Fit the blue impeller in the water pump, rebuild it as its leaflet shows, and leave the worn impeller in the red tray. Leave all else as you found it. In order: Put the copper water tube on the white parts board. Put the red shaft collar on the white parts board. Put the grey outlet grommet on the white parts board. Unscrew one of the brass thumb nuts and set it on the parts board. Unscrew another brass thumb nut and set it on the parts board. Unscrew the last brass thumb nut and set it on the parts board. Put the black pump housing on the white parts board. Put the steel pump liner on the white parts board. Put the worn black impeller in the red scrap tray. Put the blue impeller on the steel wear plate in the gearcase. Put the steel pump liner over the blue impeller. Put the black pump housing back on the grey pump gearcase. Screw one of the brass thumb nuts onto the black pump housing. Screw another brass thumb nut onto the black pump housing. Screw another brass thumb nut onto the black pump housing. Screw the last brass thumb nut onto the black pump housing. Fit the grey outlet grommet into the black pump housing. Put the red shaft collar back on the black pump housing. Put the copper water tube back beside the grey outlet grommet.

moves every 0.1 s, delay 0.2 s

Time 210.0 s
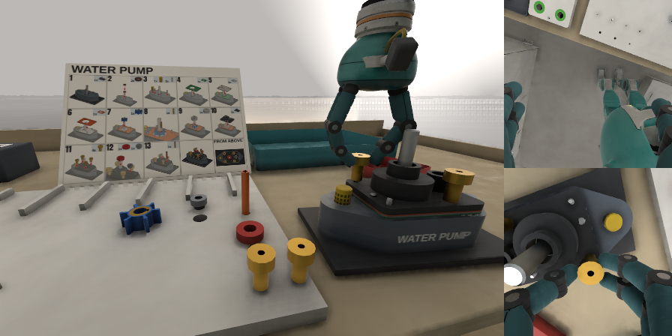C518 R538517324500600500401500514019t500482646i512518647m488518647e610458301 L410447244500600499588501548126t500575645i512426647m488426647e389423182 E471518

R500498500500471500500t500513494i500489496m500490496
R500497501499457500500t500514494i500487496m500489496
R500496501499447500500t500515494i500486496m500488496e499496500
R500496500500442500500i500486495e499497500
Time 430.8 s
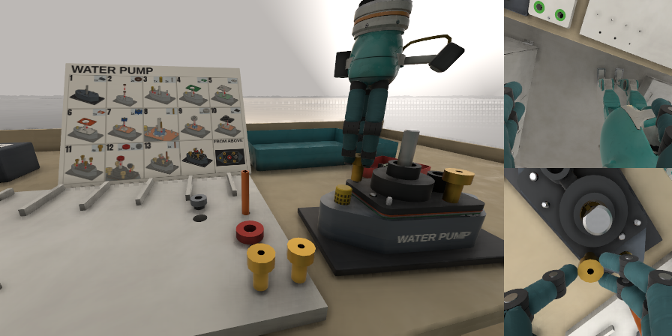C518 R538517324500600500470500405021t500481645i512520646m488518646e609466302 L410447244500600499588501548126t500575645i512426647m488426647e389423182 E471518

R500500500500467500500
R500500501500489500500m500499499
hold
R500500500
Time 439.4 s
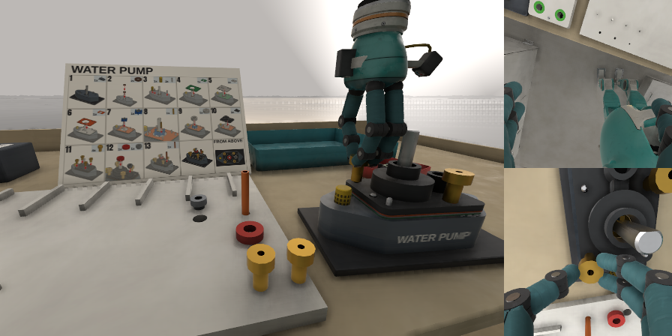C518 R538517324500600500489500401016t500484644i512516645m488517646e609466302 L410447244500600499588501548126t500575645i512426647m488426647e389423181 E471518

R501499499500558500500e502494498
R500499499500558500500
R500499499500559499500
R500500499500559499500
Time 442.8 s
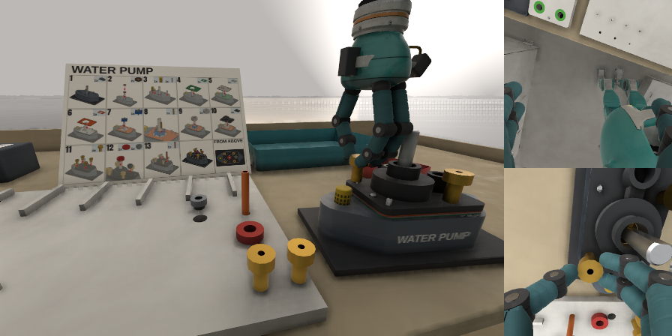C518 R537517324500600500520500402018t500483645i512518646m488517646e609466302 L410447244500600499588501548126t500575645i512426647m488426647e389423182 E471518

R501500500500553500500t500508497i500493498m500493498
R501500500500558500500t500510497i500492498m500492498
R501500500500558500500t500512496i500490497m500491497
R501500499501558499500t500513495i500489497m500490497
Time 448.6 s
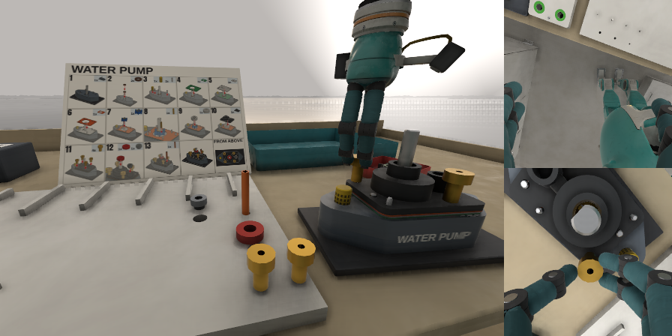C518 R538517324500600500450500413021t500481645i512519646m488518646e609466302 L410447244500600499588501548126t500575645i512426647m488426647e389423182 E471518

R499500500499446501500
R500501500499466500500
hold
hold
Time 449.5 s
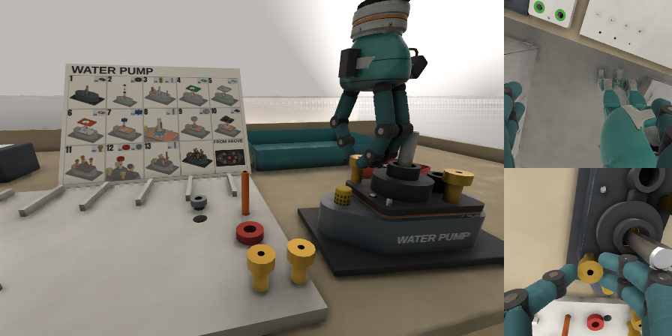C518 R537517324500600500532500405021t500481645i512519647m488518646e609467303 L410448244500600499588501548126t500575645i512426647m488426647e389423181 E471518

R500500500500516500500t500506498i500494498m500494499
R500500500500529500500t500508497i500493498m500493498
R500500500500543500500t500509497
R501500500501553500500t500510497i500492498m500492498
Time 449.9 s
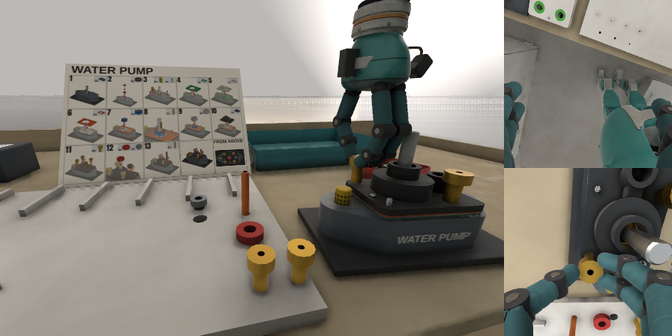C518 R537518324500600500520500402017t500483644i512517646m488517646e609467302 L410448244500600499588501548126t500575645i512426647m488426647e389423181 E471518

R501500500501557500500t500511496
R500500500500558500500t500512495i500490497m500490497e501494499
R500500499500558500500t500513494i500489496m500489496
R500500499500558500500t500514494i500488496
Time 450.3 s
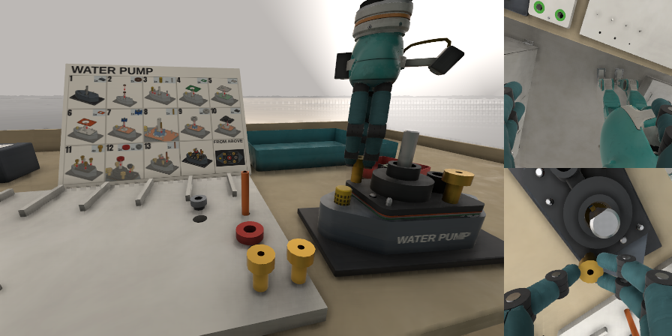C518 R538518324500600501448500415016t500484644i512517646m488516646e610466302 L410448244500600499588501548126t500575645i512426647m488426647e389423181 E471518

R500500499500558500500
R500500499500555500500i500489496
R500500500500535500500
hold
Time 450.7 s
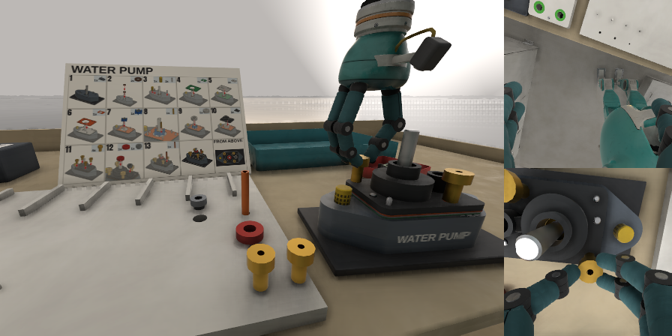C518 R538517324500600500400500497015t500484644i512516646m488515646e610464302 L410447244500600499588501548126t500575645i512426647m488426647e389423182 E471518

hold
hold
Rt500507497i500494498m500495498
R499500500500496500500t500499500i500499500m500499500
R499500500500483500500t500499500i500501500m500502500
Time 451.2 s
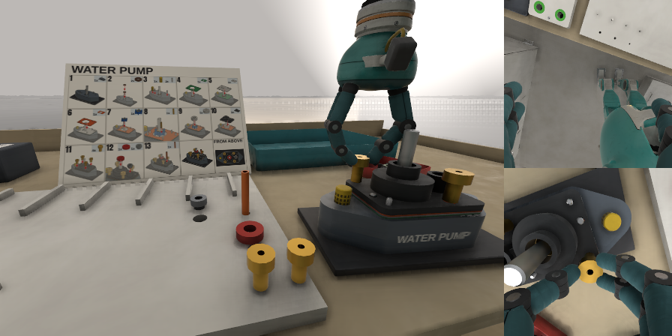C518 R538517324500600500401500517015t500484644i512516646m488515646e610464302 L410447244500600499588501548126t500575645i512426647m488426647e389423182 E471518

R500500501500468500500t500498500i500503500m500503500
R500500501500455500500i500502500
R500500501500446500500
R500500501500443500500
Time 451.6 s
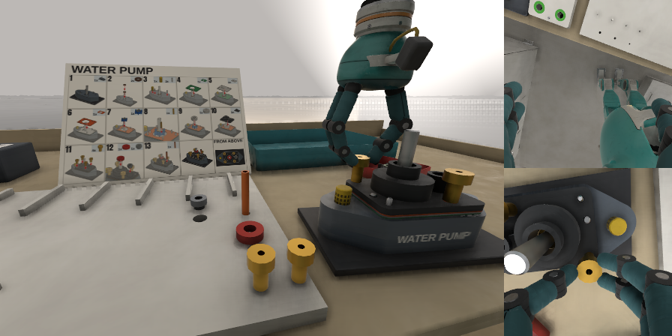C518 R538517324500600500400500491019t500481645i512518646m488517646e610464302 L410447244500600499588501548126t500575645i512426647m488426647e389423182 E471518

R499500501500442500500t500501500e499500501
R499500500500442500500
R499500500500441500500
R499500500500442500500
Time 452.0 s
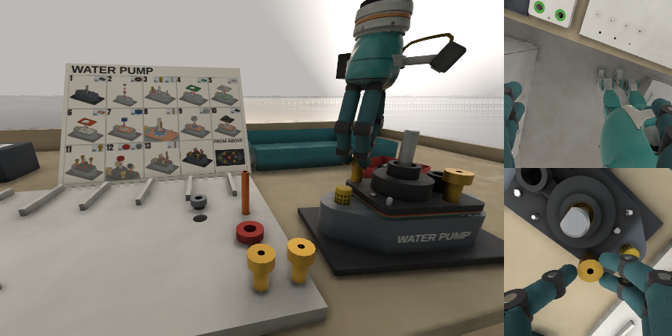C518 R538517324500600500441500419021t500481645i512519646m488519646e610465302 L410447244500600499588501548126t500575645i512426647m488426647e389423182 E471518

R499500500499446500500
R500500500499466500500
R500500500500488500500
hold
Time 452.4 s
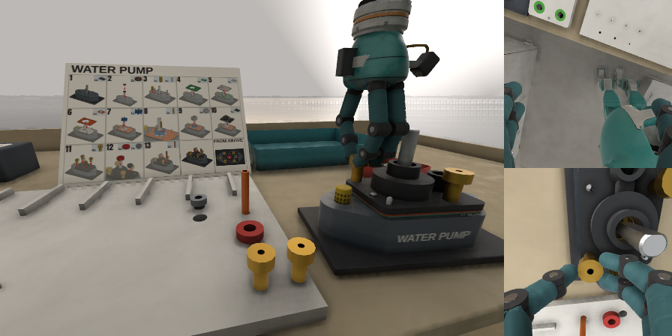C518 R537517324500600500523500403021t500481645i512519646m488519646e609466303 L410447244500600499588501548126t500575645i512426647m488426647e389423182 E471518

Rm500499500
Rt500499500i500496500m500497500
R500500500500501500500
R500500500500502500500t500503499i500498499m500499499
R500500501500503500500t500510497i500494497m500494498
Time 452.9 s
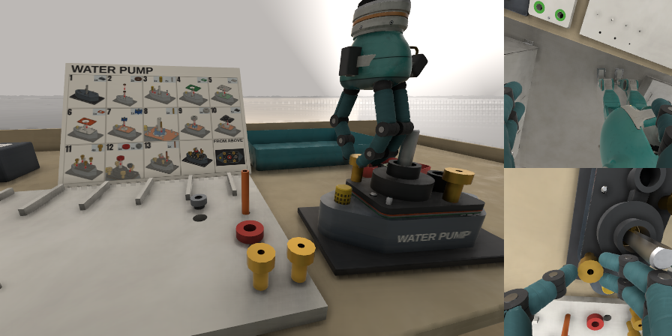C518 R537517324500600500533500406021t500481645i512519646m488519646e609467303 L410447244500600499588501548126t500575645i512426647m488426647e389423182 E471518

R500501501500506500500t500516494i500489496m500490496
R500500500500516500500i500488496m500488496
R500500500501529500500t500514495i500488496m500487496
R500500500501543499500e499495500
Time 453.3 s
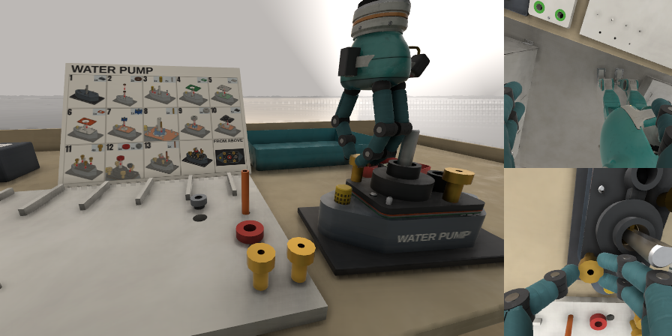C518 R537517324500600500525500403017t500484644i512517646m488518646e609467303 L410447244500600499588501548126t500575645i512426647m488426647e389423182 E471518

R501500500500553500500t500509497i500493498m500491498
R501500500500558500500t500510496i500492497m500491497
R501500499500558500500t500512495i500491497m500490496
R500500499500558500500t500514494i500489496m500488495
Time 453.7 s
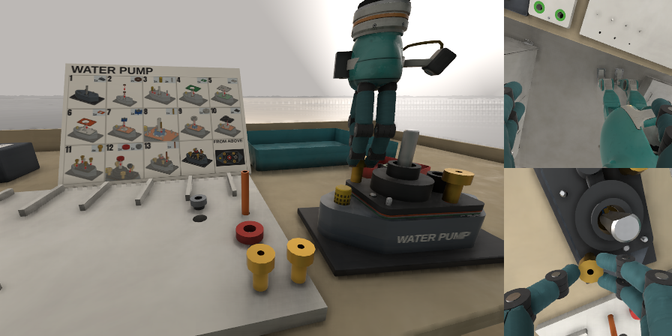C518 R538517324500600500468500405016t500483645i512516646m488517646e609465302 L410447244500600499588501548126t500575645i512426647m488426647e389423181 E471518

R500500499500559500500
R500500499501559499500m500488496
R500500499501555499500
R500500500500534500500
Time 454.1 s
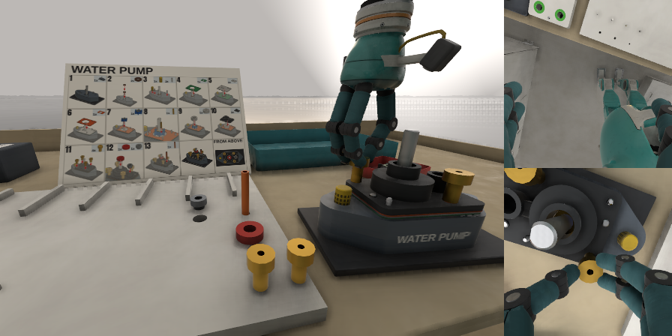C518 R538518324500600500403500476016t500483645i512516646m488517646e610465302 L410447244500600499588501548126t500575645i512426647m488426647e389423181 E471518

hold
R500500500500502500500
hold
hold
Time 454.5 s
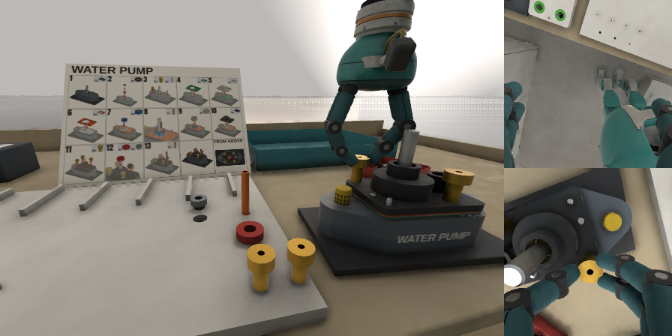C518 R538518324500600500401500517016t500483645i512516646m488517646e610465302 L410447244500600499588501548126t500575645i512426647m488426647e389423182 E471518

R499500500500499500500t500511495i500492497m500491497
R499500500500495500500t500504499i500497499m500497499
R500500501500483500500t500499500i500501500m500501500
R500500501500469500500t500498500i500502500m500502500e500499500
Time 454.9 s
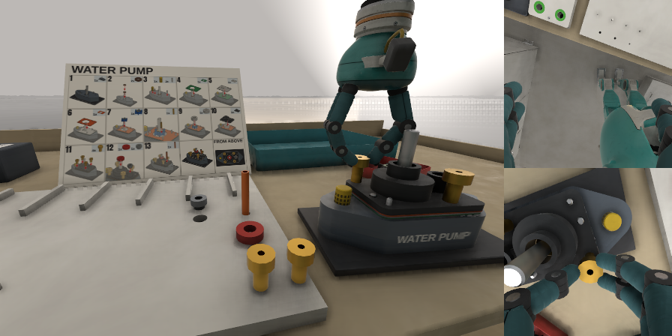C518 R538518324500600500401500516016t500483645i512516646m488517646e610465302 L410447244500600499588501548126t500575645i512426647m488426647e389423182 E471518

R500500501499455500500m500502500
R500500501499446500500
R500500501500442500500
R499500501500442500500
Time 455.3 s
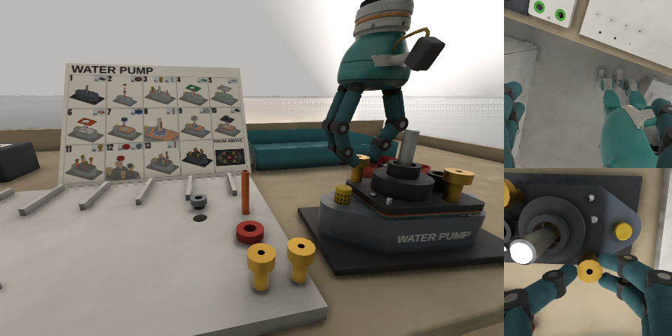C518 R538517324500600500404500473021t500481645i512519646m488518646e609465302 L410447244500600499588501548126t500575645i512426647m488426647e389423182 E471518

R499500500499442500500e498500501
R499501500499442500500
R499500501500442501500
R499501500500446500500
